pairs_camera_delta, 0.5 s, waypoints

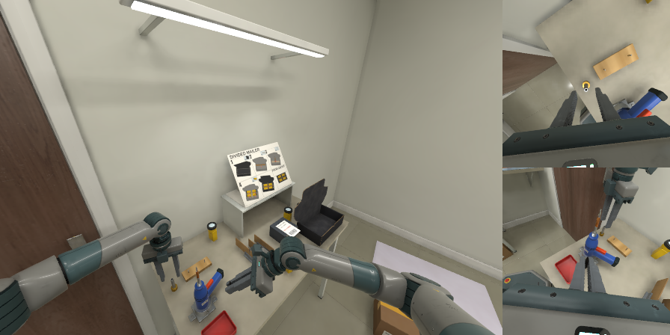R -70 405 585, -73 60 31, 7 -39 92, 7. L -327 435 700, 0 92 40, 94 -14 32, 46. Base. Camera 1567, 0 -92 -39

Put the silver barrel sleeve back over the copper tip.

R: position x=+0 y=+0 z=+0 grip=-7 | L: position x=+0 y=+0 z=+4 rotation rx=-0.4 ry=-0.7 rz=-0.3
